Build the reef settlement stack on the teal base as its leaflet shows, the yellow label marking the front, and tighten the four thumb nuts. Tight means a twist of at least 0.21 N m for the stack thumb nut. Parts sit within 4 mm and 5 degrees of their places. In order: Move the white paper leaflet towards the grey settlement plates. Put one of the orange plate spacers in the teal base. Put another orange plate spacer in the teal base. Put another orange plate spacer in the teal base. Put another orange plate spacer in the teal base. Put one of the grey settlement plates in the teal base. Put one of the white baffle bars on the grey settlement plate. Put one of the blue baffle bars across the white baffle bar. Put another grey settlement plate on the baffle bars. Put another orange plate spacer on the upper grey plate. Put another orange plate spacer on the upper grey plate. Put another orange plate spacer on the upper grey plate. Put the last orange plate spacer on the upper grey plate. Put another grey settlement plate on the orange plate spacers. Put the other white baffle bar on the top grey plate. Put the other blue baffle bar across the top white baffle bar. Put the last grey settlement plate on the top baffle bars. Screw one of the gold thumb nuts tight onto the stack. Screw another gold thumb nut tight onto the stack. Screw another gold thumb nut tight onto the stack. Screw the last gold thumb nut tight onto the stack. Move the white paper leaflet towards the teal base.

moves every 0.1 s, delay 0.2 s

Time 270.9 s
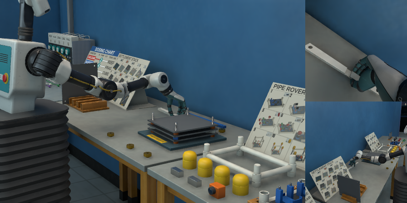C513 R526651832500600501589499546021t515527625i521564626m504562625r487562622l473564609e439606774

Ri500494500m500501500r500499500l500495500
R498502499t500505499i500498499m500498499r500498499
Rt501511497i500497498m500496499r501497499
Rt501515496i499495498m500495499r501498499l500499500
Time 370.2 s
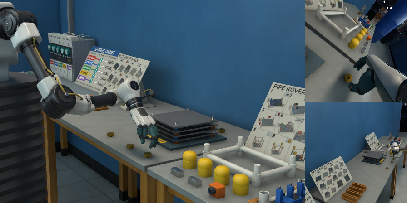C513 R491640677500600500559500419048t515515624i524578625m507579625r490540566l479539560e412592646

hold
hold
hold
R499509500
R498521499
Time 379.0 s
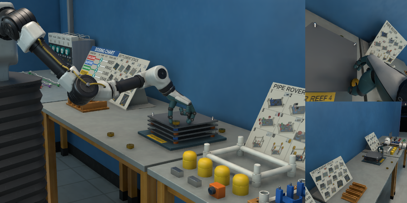C513 R527627714499600500599501517057t517507625i524578625m506579625r490541566l479539559e432585676

R511498481t496509499
R500497478t497503499
R490496480t498497500
R482497488t499494501
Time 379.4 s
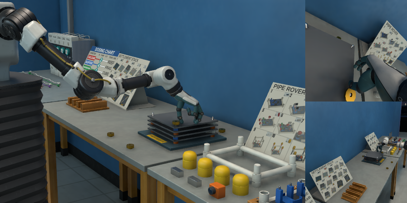C513 R533628711499600500599501516042t517521624i524578625m506579625r490541566l478539560e434582676

R479498497t499494501
R479500507t500492501
R483499515t502492501
R492499521t505493500
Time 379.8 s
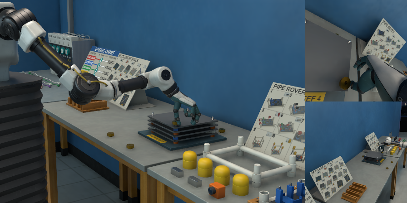C513 R528627705500600500599500516042t513521624i524578625m506579625r490541566l478539560e431584666

R502498523t507497500
R512499519t508502500
R519498512t507507500
R521498500t504510500
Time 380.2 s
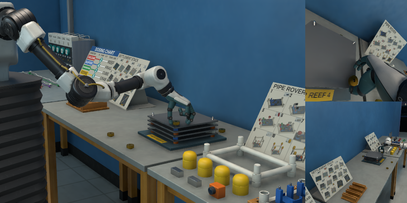C513 R525627713500600500599500517058t513506624i524578625m506579625r490541566l478539560e430586673

R518498490t500512500
R510498482t497509500
R501498478t494506500
R491498479t492501500
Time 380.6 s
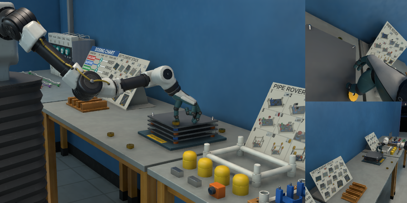C513 R532627714500600500599500516050t523514624i524578625m506579625r490541566l478539560e434583677

R483499486t493497500
R479499497t495495500
R479498507t497494501
R485498515t500494501
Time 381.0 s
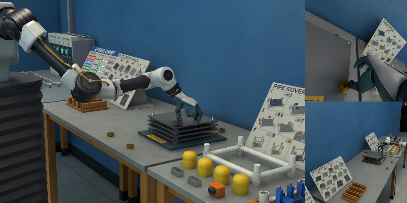C513 R529627705500600500599500516041t514522624i524578625m506579625r490541566l478539560e431584666

R492498521t504493501
R503498522t507496501
R512498520t510501501
R519498511t510507500
